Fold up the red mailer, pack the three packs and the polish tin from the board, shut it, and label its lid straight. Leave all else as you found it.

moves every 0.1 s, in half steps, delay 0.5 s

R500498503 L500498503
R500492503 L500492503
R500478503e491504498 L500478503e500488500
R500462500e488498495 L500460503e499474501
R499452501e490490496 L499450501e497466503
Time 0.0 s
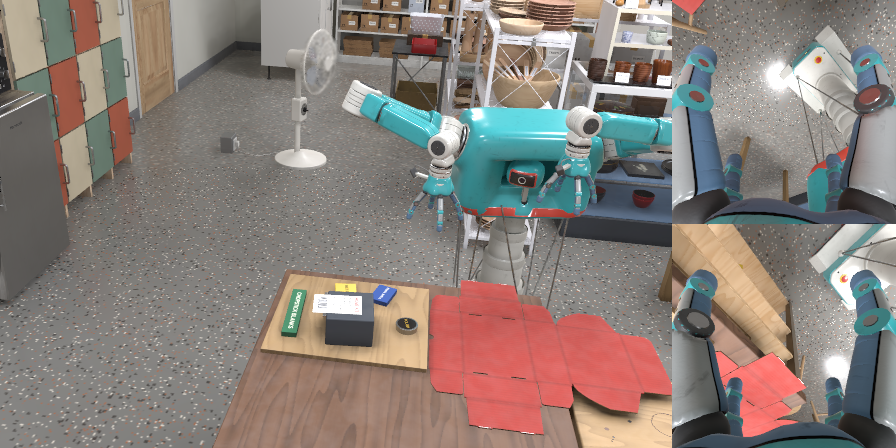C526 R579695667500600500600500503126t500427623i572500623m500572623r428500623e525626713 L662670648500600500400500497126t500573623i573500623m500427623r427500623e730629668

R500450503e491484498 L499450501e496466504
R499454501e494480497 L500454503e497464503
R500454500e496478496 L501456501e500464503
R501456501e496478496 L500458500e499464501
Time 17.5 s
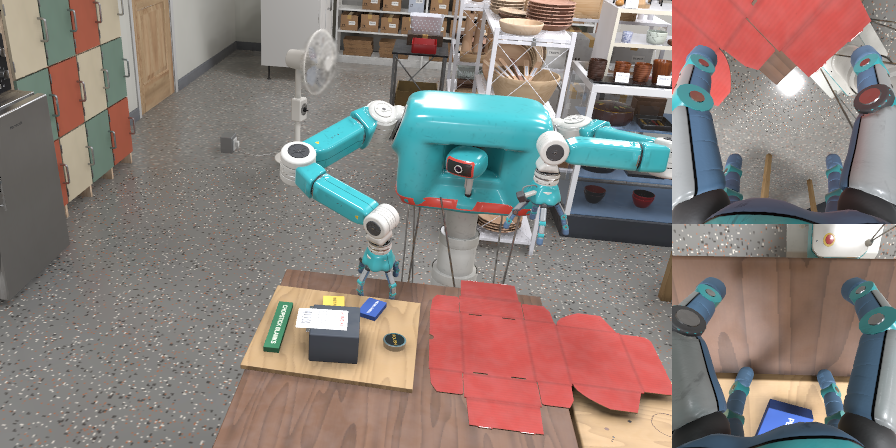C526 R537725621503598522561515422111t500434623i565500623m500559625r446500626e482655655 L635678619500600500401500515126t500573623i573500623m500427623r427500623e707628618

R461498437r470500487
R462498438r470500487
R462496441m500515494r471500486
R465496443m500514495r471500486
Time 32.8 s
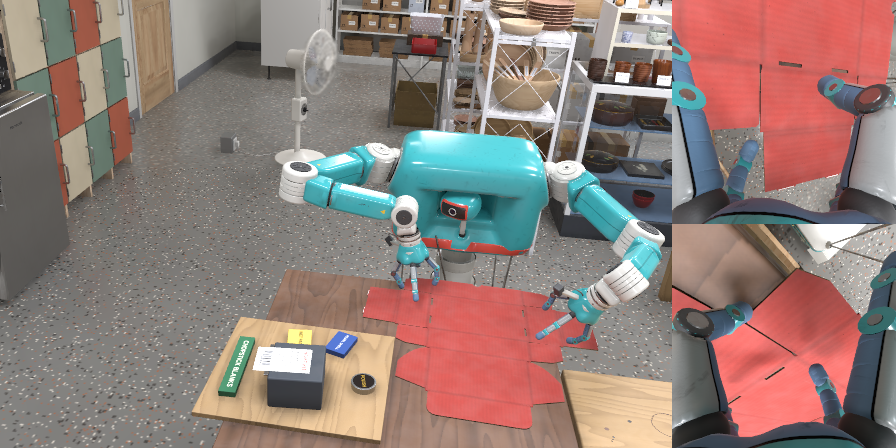C526 R566726627524597496596475487073t500457622i590500614m500544623r405500609e483665648 L642715570462582543445443561076t500545623i593500611m500455623r405500609e697681610

hold
Rt500495501
hold
Rt500494501
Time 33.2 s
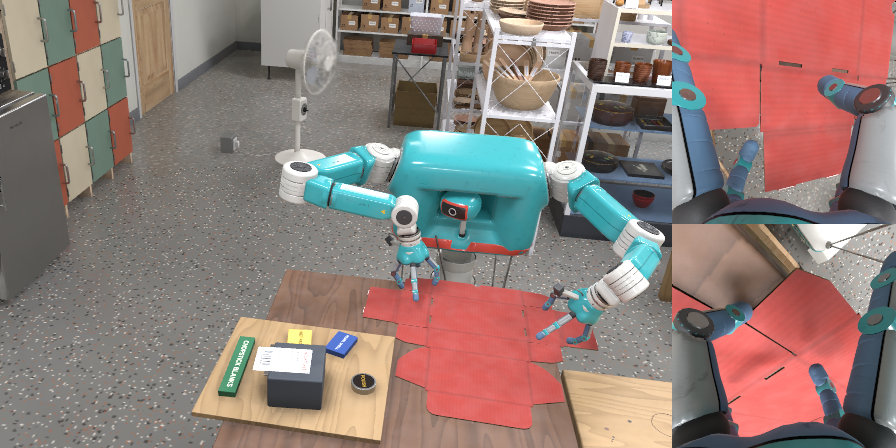C526 R566726627524597496596475487074t500457623i590500614m500544623r405500609e483665648 L642715570462582543445443561076t500545623i593500611m500455623r405500609e697680610

R500502503 L500494503
R500490503e496506504 L500482503e500486503
R500474503t500494501e496500507 L500466503e497468503
R501456501t500499500e496488510 L499452501e494458503
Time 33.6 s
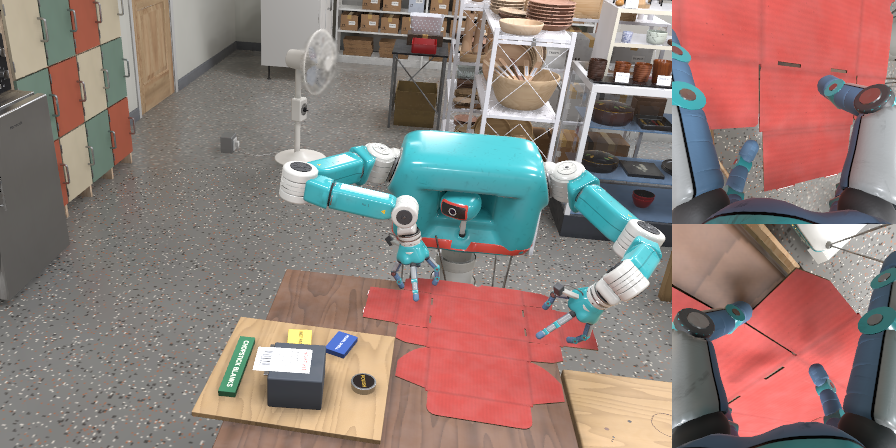C526 R566726627524597496596475487074t500457623i590500614m500544623r405500609e483665648 L642715570462582543445443561076t500545623i593500611m500455623r405500609e697680610

R501452501499500499500t500503500e498482509 L500452503e494460503
R501456501e499480507 L501458501e496462504
R501462501e500478506 L501464501e496464504
R500466503t500501499e500478506 L500466503e494466503
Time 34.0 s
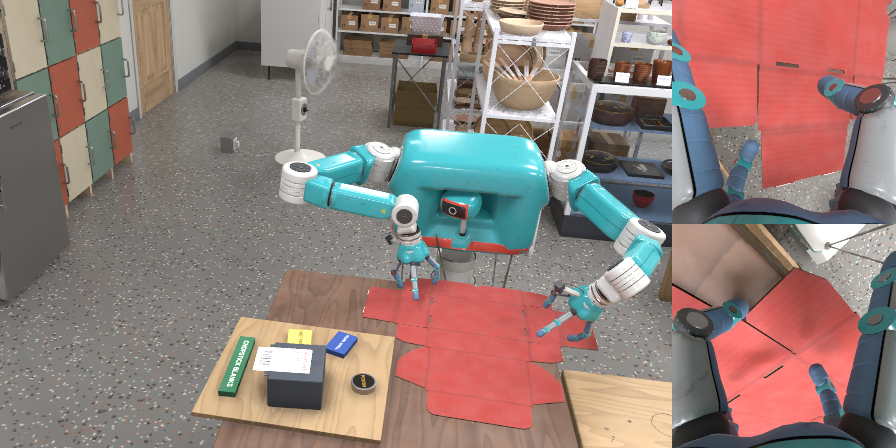C526 R566724627525597496596475486078t500452624i590500614m500544623r405500609e483665648 L642712570462582543445443561076t500545623i593500611m500455623r405500609e697679610

R499462501e500476506 L499464501e493464505
R500460500e502474504 L499460501e495460506
R501462501e502474504 L501460501e496460504
R501464501e502476504 L501464501e496464504
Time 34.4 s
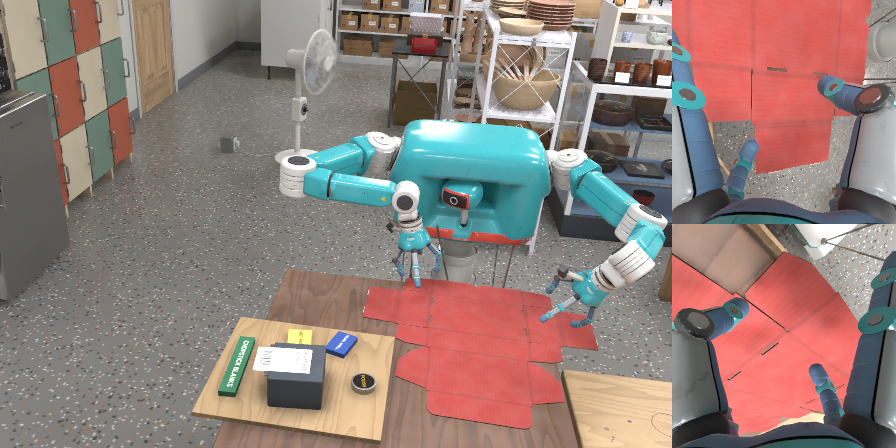C526 R566715627526597496596474487077t500454624i590500614m500544623r405500609e483661650 L642702570462582542445443561076t500545623i593500611m500455623r405500609e696670611

R499462501e502476504 L500464503e496464504
R499458501e502474504 L499458501e494460503
R500462503e502480504 L499460501e494460503
R501474501e502486504 L500472503e496466504
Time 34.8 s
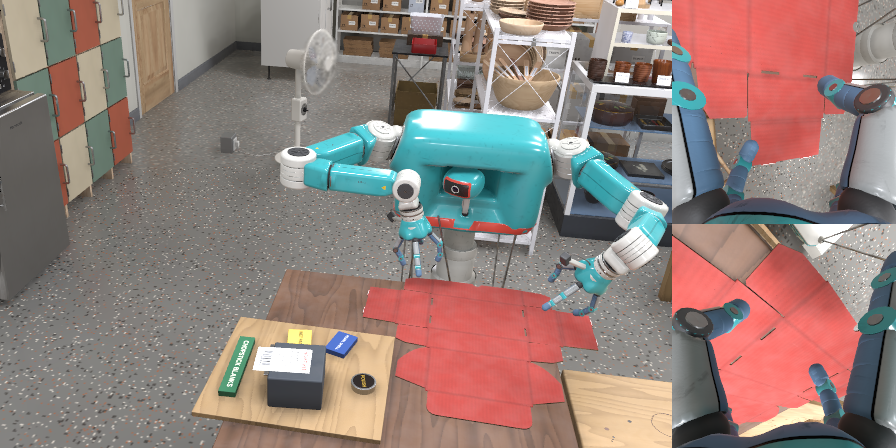C526 R566707627526597496596474486076t500455623i590500614m500544623r405500609e483656651 L642695570462582543445443561076t500545623i593500611m500455623r405500609e694661611

R501488501e503498503 L501488501e497482503
Re501506501
hold
hold
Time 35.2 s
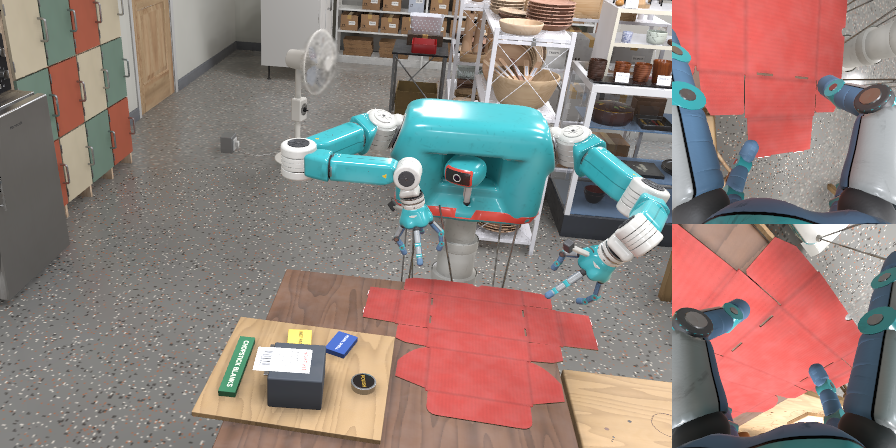C526 R566699627526597496596474487076t500455623i590500614m500544623r405500609e483650652 L642687570462582543445443561076t500545623i593500611m500455623r405500609e693653612

hold
L504520534498494496500t500497499i503500497m500503499r499500499
L507546566495488490500t500491494m500512491
L510556580494484486500t500488490m500512490
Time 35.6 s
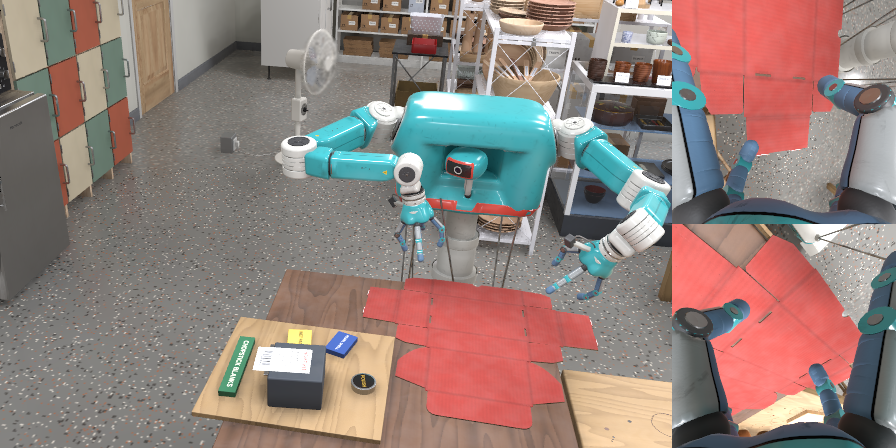C526 R566697627526597496596474486076t500455623i590500614m500544623r405500609e483649652 L642685570462582543445443561076t500545623i593500611m500455623r405500609e693648612

L510554580492480485500t500488490m500511490
L509556579492478482500t500492496i503500497m500501500
L512558579491474481500t500494499i502500499m500510498r501500500
L513558577489470482500t500505502i504500497m500503498r498500498
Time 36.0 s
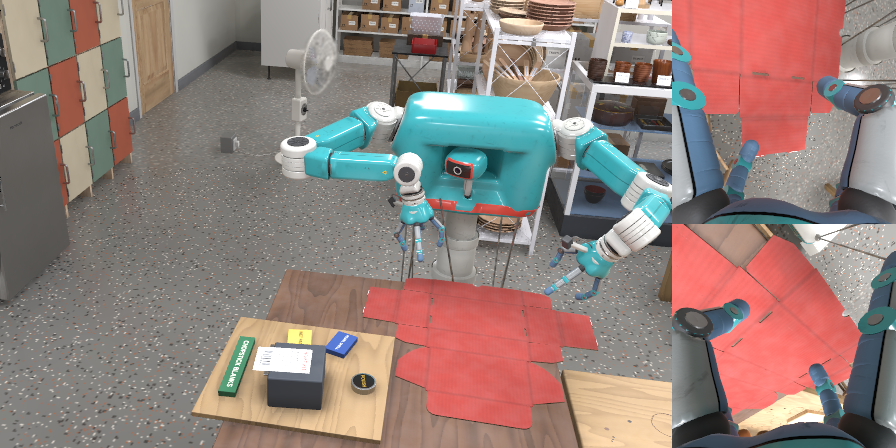C526 R566697627526597496596474486076t500455623i590500614m500544623r405500609e483649652 L642689574463583541442445560072t500543622i593500611m500457622r405500610e696650613

L513556577488468484500t500503499m500501497
L514556576488466484500t500500497m500499498
L514558573488464486500t500498498i501500499m500505497r497500498
L513560574488466489500t500492497i499500501m500514493r501500500
